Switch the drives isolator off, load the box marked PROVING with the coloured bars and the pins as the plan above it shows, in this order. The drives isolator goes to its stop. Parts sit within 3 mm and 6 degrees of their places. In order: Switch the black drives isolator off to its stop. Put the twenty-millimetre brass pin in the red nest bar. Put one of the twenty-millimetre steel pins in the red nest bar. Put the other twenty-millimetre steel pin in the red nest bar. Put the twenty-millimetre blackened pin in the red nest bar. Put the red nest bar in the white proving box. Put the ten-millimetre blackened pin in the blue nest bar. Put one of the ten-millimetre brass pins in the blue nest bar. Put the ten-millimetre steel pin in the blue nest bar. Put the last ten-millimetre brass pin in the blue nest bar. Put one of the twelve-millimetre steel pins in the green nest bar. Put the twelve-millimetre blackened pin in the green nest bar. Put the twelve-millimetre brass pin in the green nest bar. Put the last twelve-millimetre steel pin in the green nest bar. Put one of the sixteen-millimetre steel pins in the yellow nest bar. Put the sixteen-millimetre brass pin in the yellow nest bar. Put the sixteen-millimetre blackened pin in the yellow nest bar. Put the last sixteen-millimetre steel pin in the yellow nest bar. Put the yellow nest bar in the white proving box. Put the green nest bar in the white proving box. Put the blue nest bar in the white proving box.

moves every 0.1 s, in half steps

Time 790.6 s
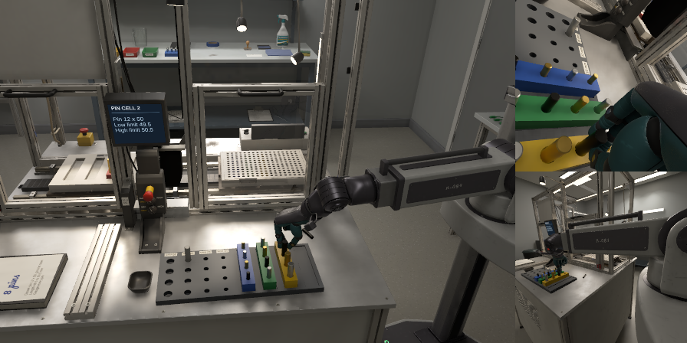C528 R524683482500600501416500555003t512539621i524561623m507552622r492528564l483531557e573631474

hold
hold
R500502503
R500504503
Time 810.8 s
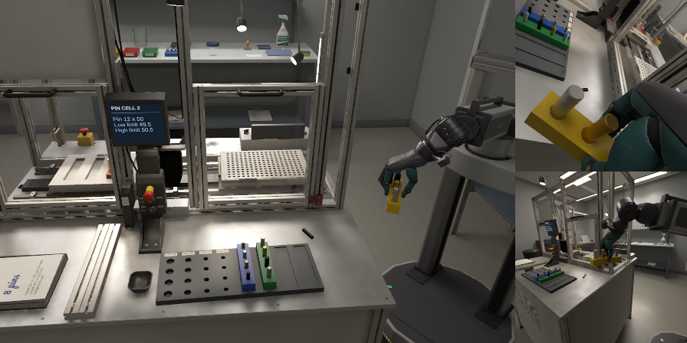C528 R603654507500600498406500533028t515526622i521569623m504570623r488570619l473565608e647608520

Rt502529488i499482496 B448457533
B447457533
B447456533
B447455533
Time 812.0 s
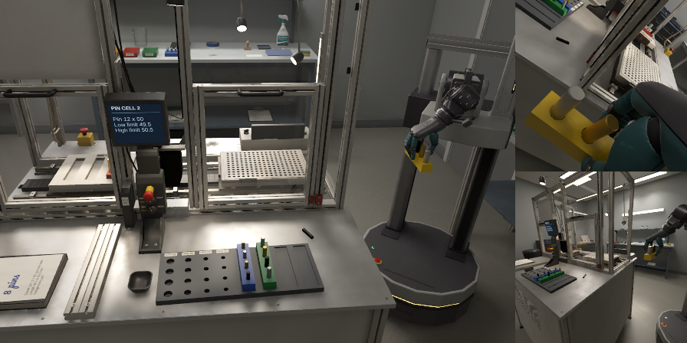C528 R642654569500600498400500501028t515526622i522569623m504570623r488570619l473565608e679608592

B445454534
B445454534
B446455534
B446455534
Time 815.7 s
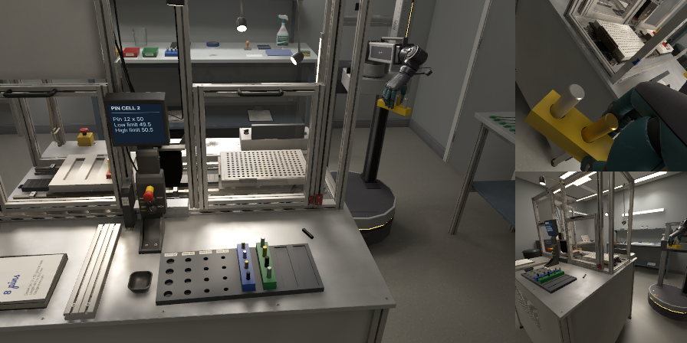C528 R658654692501600498414500449028t516526622i522569623m504570623r488570619l473565608e676608735

hold
B500499500
B499496501
B499493502
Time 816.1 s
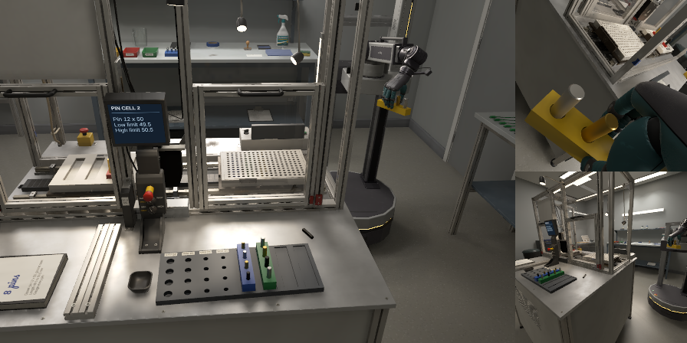C528 R657654692501600498414500449028t516526622i522569623m504570623r488570619l473565608e676608735

B498490502
B498487503
B497484504
B497481505
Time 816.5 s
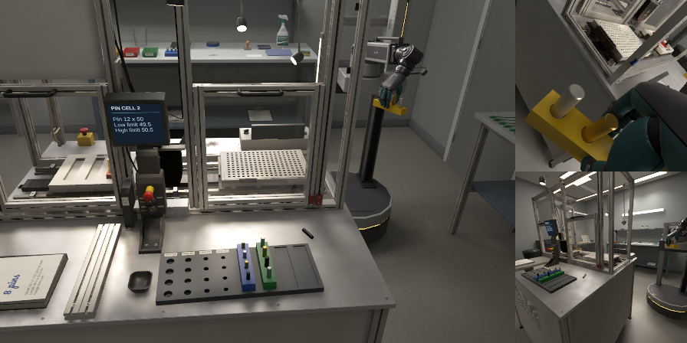C528 R652654693501600498415500448028t516526622i522569623m504570623r488570619l473565608e671608736

B496478505
B496475506
B495472507
B495469508
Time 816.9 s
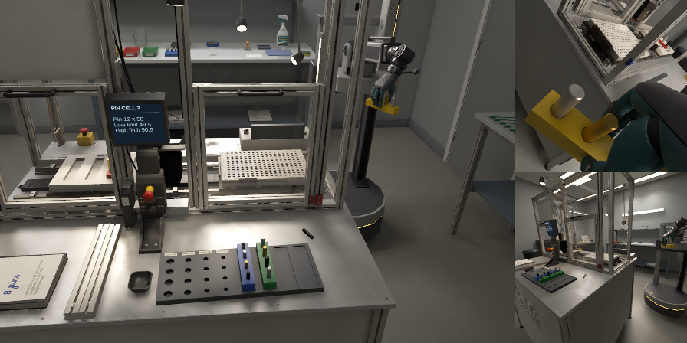C528 R644654695501600498416500446028t516526622i522569623m504570623r488570619l473565608e662608737

B495466508
B494464509
B493461509
B493458510
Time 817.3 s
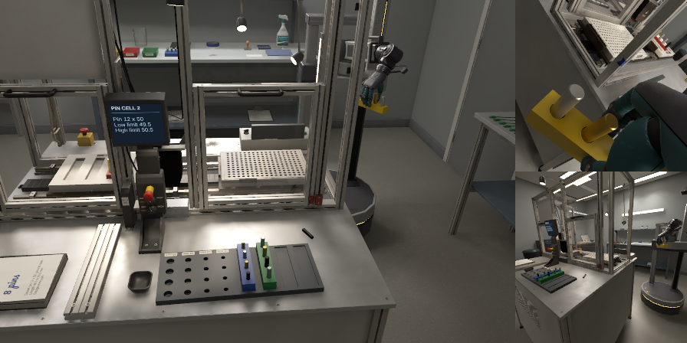C528 R634654696501600498417500444028t516526622i522569623m504570623r488570619l473565608e650608740

B493456511
B492454511
B492451512
B492449513
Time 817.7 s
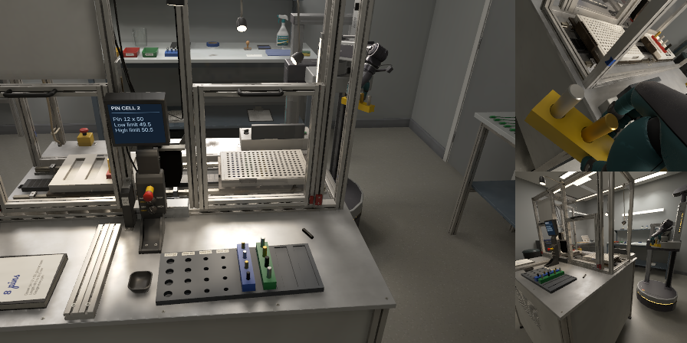C528 R618654698501600498419500441028t516526622i522569623m504570623r488570619l473565608e633608742

B491447513
B491445513
B491443514
B490441514
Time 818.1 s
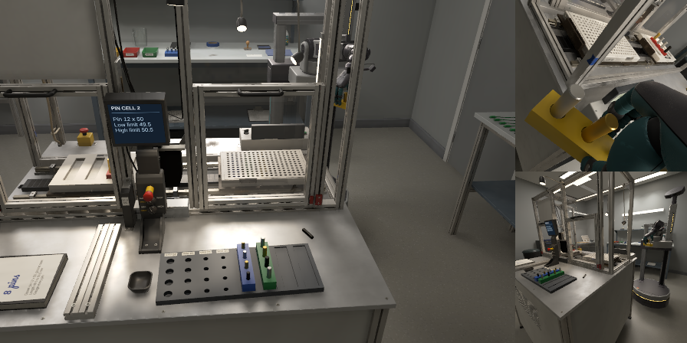C528 R598654700502600499422500438028t516526622i522569623m504570623r488570619l473565608e613608745

B490439514
B490438515
B490437516
B490435516
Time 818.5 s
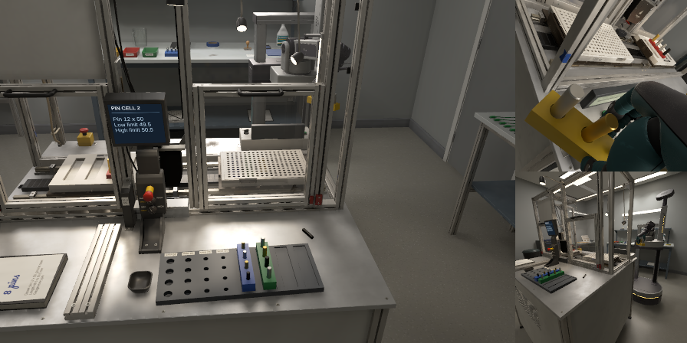C528 R577654701502600499425500434028t516526622i522569623m504570623r488570619l473565608e591608746

B489434516
B489433516
B489432516
B489431517
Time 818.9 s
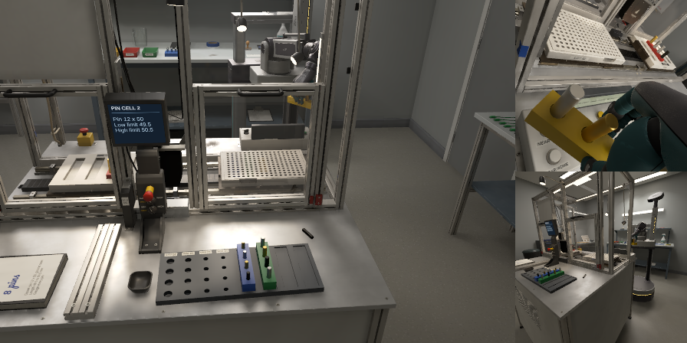C528 R557654701502600499428500431028t516526622i522569623m504570623r488570619l473565608e566608747

B489430517
B489430517
B489430517
B489430517
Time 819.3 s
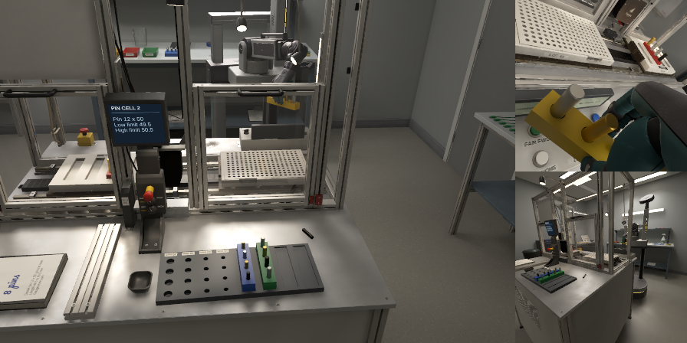C528 R534654700502600499431500427028t516526622i522569623m504570623r488570619l473565608e540608746

B489430517
B489430517
B489430517
B489430517
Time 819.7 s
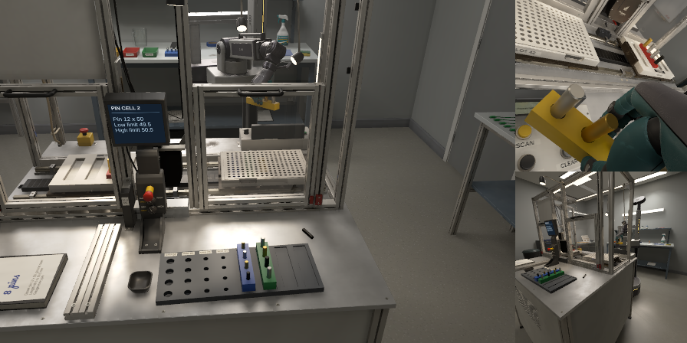C528 R508654697502600499436500423028t516526622i522569623m504570623r488570619l473565608e515608744

Ri498483496m500490496r500498500 B489430516
B489431516
B489432517
Ri500482496r500497499 B489434517
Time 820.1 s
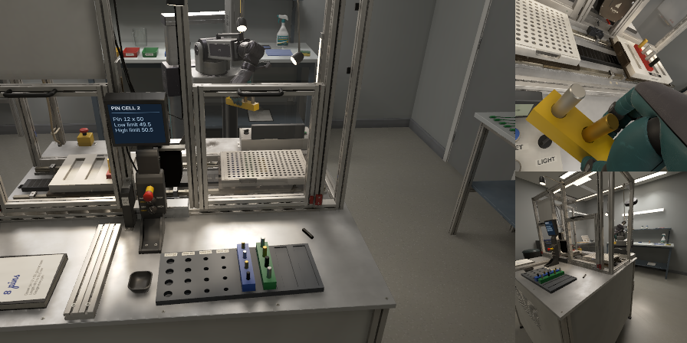C528 R486654694502600499440500420028t516526622i520570623m504569623r488570620l473565608e490608741

B489435516
B489435515
B490436515
B490438515
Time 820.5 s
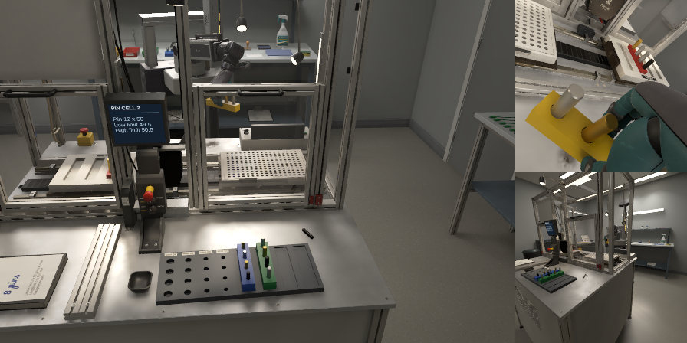C528 R464654690502600499444500417028t516526622i521569623m504569623r488569619l473565608e466608737

B490440515
B491441514
Rt501527490i499483496r500498500 B491443514
B491445513
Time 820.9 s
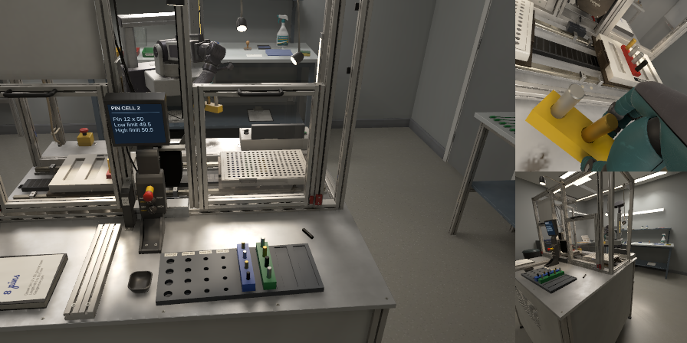C528 R446654685502600499447500415028t516526622i520569623m504569623r488569620l473565608e445608732

B491447513
B492449513
B492451512
B492454511
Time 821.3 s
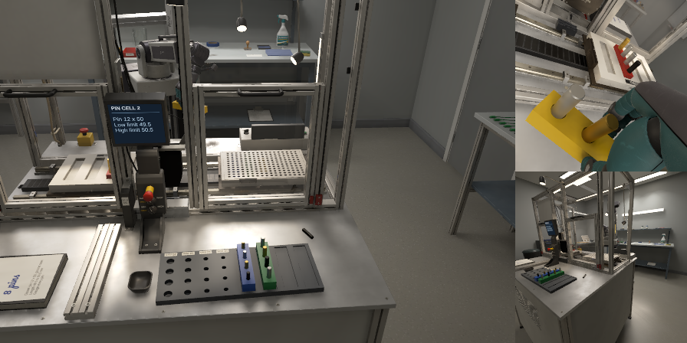C528 R430654680502600499450500413028t515526622i520569623m504569623r488569620l473565608e427608727

B493456510
B493459510
B494461510
B494464509
